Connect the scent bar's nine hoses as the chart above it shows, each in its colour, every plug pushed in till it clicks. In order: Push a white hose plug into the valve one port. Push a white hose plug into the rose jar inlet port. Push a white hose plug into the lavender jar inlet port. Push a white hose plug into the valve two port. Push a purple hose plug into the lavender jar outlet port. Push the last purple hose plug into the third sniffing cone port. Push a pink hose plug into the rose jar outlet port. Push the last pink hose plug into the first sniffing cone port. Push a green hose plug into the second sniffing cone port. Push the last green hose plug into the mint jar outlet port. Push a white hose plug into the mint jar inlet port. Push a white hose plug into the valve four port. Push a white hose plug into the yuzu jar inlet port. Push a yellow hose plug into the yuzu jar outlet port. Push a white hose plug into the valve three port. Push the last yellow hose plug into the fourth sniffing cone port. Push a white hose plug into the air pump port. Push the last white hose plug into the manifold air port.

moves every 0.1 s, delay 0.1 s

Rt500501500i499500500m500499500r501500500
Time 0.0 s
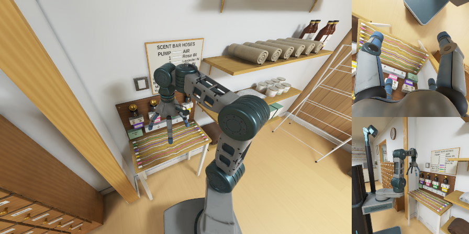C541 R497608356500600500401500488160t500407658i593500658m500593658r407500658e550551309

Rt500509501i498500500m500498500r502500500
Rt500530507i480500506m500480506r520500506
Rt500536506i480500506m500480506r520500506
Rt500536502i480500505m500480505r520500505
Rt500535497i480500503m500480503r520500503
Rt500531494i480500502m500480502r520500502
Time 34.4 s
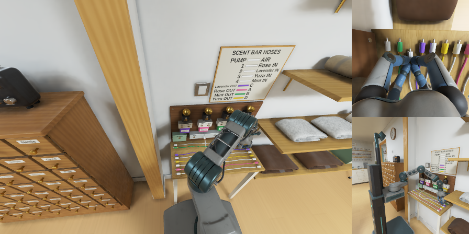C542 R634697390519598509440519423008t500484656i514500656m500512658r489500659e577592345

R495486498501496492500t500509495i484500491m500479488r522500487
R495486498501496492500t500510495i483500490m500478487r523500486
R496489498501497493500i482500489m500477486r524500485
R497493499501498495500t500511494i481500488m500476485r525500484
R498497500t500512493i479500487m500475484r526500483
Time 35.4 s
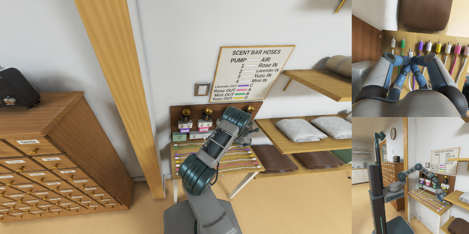C541 R632690389533593514449530419007t500485656i514500657m500511658r489500659e568585342

R497497498500498499500m500469479r532500478
R495493496499496498500t500517490i472500481m500468477r533500476
R491485492499492498500i471500480m500467476r534500475
R486478488499488497500t500518489i470500479r535500474
R482472484499485496500t500519488i469500478m500465474r535500473
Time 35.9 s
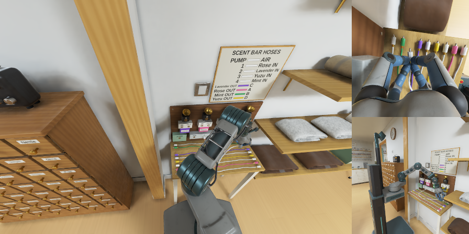C542 R630687387534593515455530416007t500485656i514500657m500511658r490500659e565582339

R480469482499483496500t500520488i468500477r536500472e474474472
R480467481499482496500m500463472r537500471
R479467481499482496500t500521487i467500475m500463471r538500470
R478469483499482497500t500522486i466500474m500462470r539500469
R477473485499481499500i465500473m500461469r539500468
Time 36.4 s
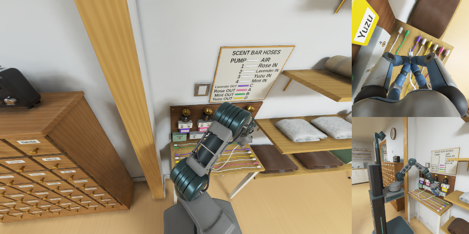C541 R619670378536590525485532406007t500485656i514500657m500511658r490500658e552568325

R475477487499481501500t500523485i464500472m500460468r540500467
R473481490498481502500i463500471m500459467r541500466
R471483491497481502500t500524484i462500470m500459465r541500464
R470484492497481502500t500525483i461500469m500458464r542500463
R470484493497481502500
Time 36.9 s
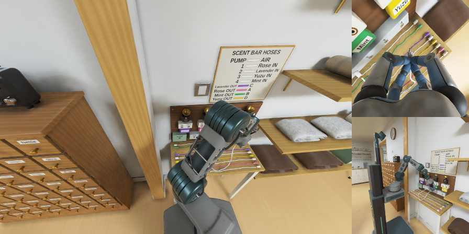C541 R605658372526591534518530406007t500485656i514500657m500511658r491500658e542559313

R471485493497482502500t500526482i460500467m500456462r543500461
R471485494497481502500i459500466m500456461r544500460
R471485495497481502500
R470485496497482502500
R468488498497483501500
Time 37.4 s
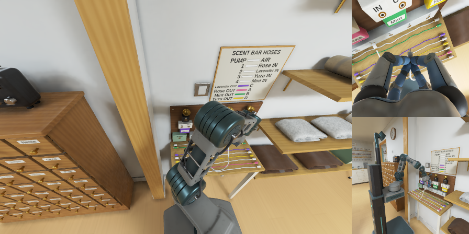C541 R589650368512593536549526416007t500485656i514500657m500511658r491500658e533554306

R464492501499485499500
R459497504500487496500
R453502507501490494500
R450505510502492494500
R455506513503494495500
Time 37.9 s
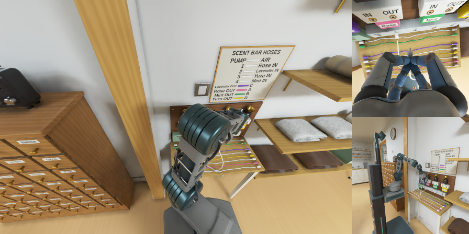C541 R569647369507593537570522431007t500485656i514500657m500511658r491500658e521552299

R464505516503495495500
R477503517502497497500
R487501517
R495500513500499499500
R498500508
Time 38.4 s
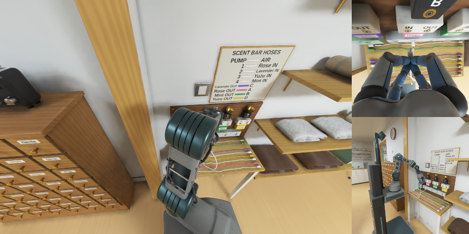C541 R552649377511591541576519438006t500485655i515500657m500511658r492500658e515552297

R499500504
hold
hold
hold
R500499502499501500500
R500498504497501500500
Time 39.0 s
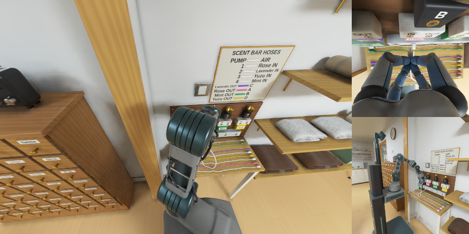C541 R552649379511591541576518438006t500485655i515500657m500511658r492500658e516553298

R500496508493501500500
R500495511490501500500
R500495512490501500500
R499496511492501500500
R499497509
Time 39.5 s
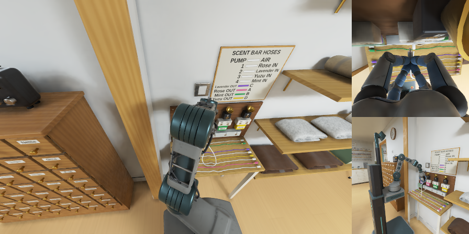C542 R552647383512595529575510435006t500485655i515500657m500511658r492500658e517554305

R499498508498500500500
R499499506501500500500
R500500504504500500500
R500499502506500500500
R500499502505500500500
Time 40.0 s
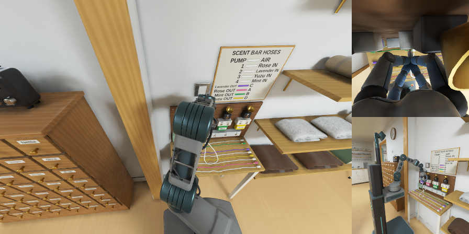C541 R551646387512596527575509434006t500485655i515500657m500511658r492500658e518555308

hold
R500498503502500500500
hold
hold
R500496504
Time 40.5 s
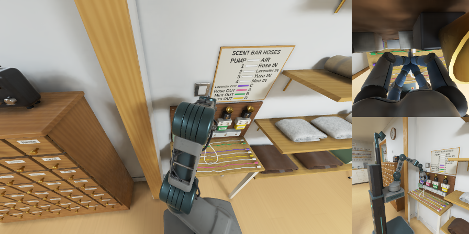C541 R551647387512595530575511435006t500485655i515500657m500511658r492500658e518554307

R500495506
R499495509
R499496511
R499497513e499505504
R499497514
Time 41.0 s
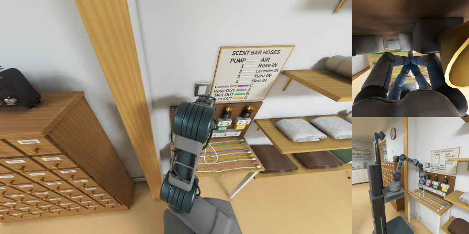C541 R551646388512595529574511434006t500486655i515500657m500511658r492500658e518555308

hold
hold
R498498510
R498498509
R499498507
R499499503
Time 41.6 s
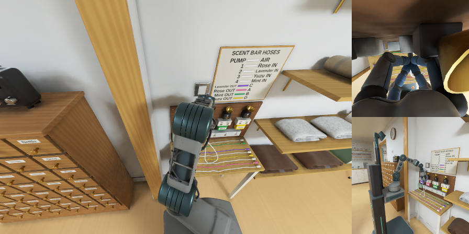C541 R551646389512595529574511434006t500486655i515500657m500511658r492500658e518556309

R500499500
R500500498
R501499497
hold
hold
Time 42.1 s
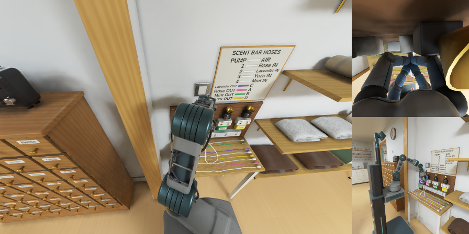C542 R551646388512594531575512435006t500486655i515500657m500511658r492500658e517555307

Rt500523485i461500469m500459466r539500466
Rt500511493i477500484m500478483r520500483
Rt500497500i499500497m500502496r495500496
Rt500492503i508500501m500512500r486500500
Rt500491503i510500501m500513501r485500501
Ri509500502m500510502
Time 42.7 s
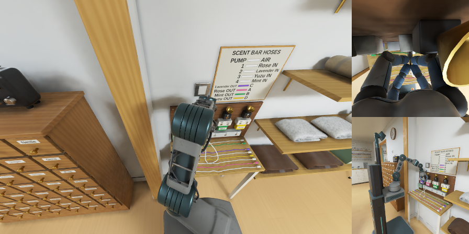C541 R551646388512594531575512435017t500481657i517500656m500517656r484500656e517555307

R500501500t500498501i503500501m500504501r495500501
Rt500501500r499500500
R500500499m500499500r501500500
R500498498t500500499
R500496495
R500493490
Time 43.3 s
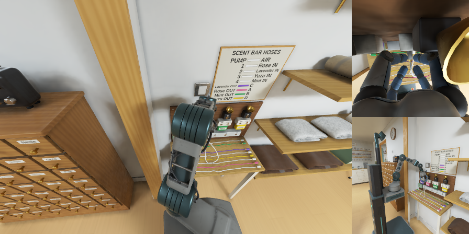C541 R551646387512594531575512435027t500477658i523500658m500523658r477500657e517555306

R500490484
R500488477500499501500
R499489473500498502500
R498492473500495502500
R495497478499491502500
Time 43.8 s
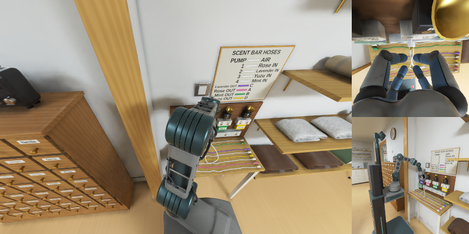C541 R551641378510594532576513436027t500477657i523500658m500523658r477500657e514552297

R493502484499487502500
R491506488500484502500
R490508490500481502500
R489508492500481502500
R489508494499481503500
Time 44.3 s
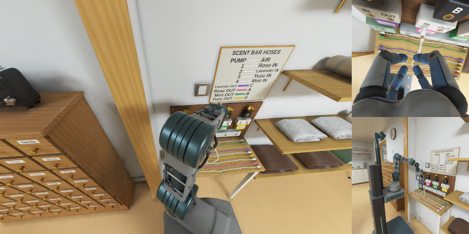C541 R546642369499594533589516457027t500477657i523500658m500523658r477500657e513551292

R488508495499481503500
R488508495499482503500
R488508495499482502500
R488508495499481502500
R487508496499481502500
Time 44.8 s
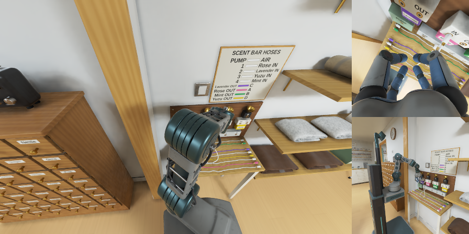C541 R540646366485594529598519489027t500477657i523500658m500523658r477500657e516552294

R486508497499481502500
R486509498499481502500
R486509498499481502500
R486513499499481502500
R486519499499482501500
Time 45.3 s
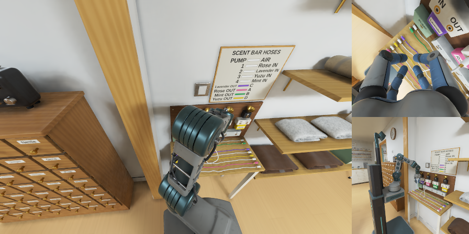C541 R532651364473594520595522523027t500477657i523500658m500523658r477500657e519553299

R486527500500482500500
R486533502501482500500
R487538503501483499500
R488540503502483499500e506517523
R487541503503483499500e505520523
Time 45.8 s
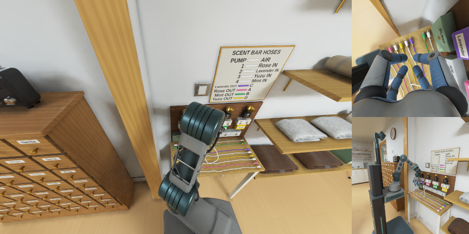C541 R525666364467594510582523553027t500477657i523500658m500523658r477500657e524557310

R487541503503483499500
R487539503502484499500
R488535503502486499500
R490526502502489499500
R494516501501493500500
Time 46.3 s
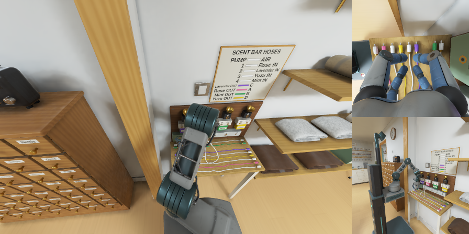C542 R518686366467594503562520576027t500477657i523500658m500523658r477500657e527567323

R497508500501497500500
R499504500
hold
hold
hold
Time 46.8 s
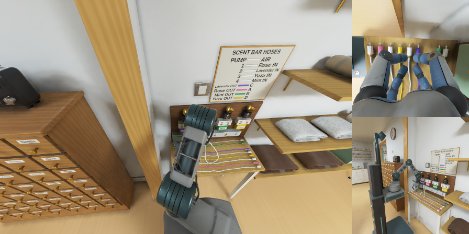C541 R516691366467594502557518580027t500477657i523500658m500523658r477500657e528570327

R500499500500499500500
hold
hold
R498503499499501498500
R496506498498502495500
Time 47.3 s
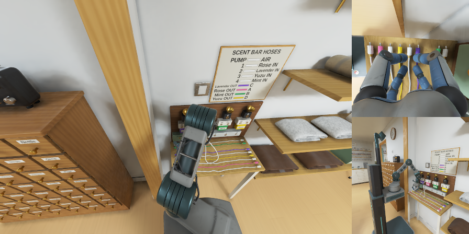C541 R516691366467594502557518580027t500477657i523500658m500523658r477500657e527570327

R493509498497502493500
R492510497496503491500
R493509499497502492500
R495507501499501493500
R498505502
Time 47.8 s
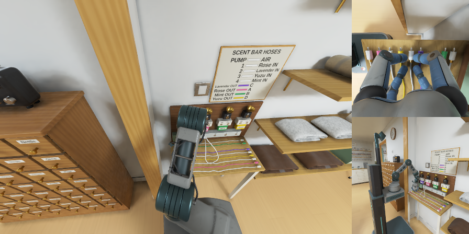C541 R513696365479598498562515577027t500477657i523500658m500523658r477500657e521572328

R499504502
R499504501
R500504500
hold
Rm500502501r499500501
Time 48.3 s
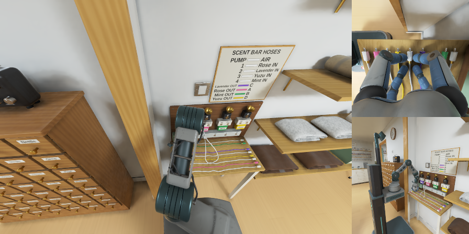C541 R513697366482598498562513577025t500477657i523500658m500521657r478500657e518573329

hold
Rm500503501
hold
Rt500504501i494500500m500497501r503500501
hold
Rt500505500i494500500m500496501r503500501
Rt500506499i494500499m500496500r504500500
Rt500501499i499500499m500496500r504500500
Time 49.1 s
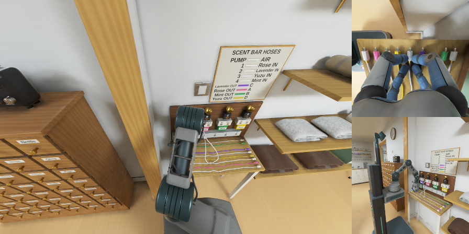C541 R513697366482598499562513577018t500480658i518500658m500518657r481500657e518573329

Rm500496500r504500500
Rm500496501r504500501
Rm500496501r504500501
Rm500495500r504500500
Rm500494500r506500500
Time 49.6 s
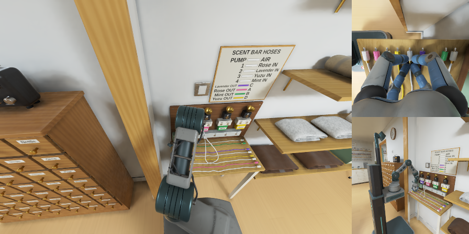C541 R513697366482598498562513577013t500481657i518500658m500513658r486500658e518573329

Rm500493499r507500499
Rm500498499r507500499
Rt500504498i493500496m500489494r510500494
Rt500513494i479500489m500476485r524500485
Rt500516492i475500486m500471481r529500481
